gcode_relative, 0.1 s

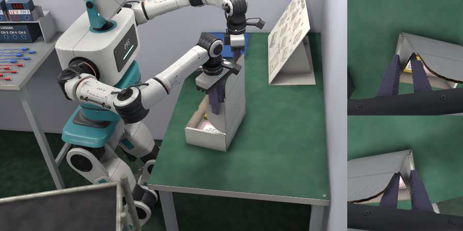R 510 -137 191, 1 10 -100, -45 -89 -9, 19. L 533 83 191, -1 -9 -100, 24 -97 9, 20. Base. Camera 814 -1303 1118, -29 73 -61, 95 28 -12

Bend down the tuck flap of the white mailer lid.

T1 G91 G1 X1.3 Y3.2 Z-0.6 A0.4 B0.7 C-4.6 S16.2
T2 G91 G1 X0.5 Y-3.5 Z0.0 A-0.4 B0.9 C4.5 S15.4
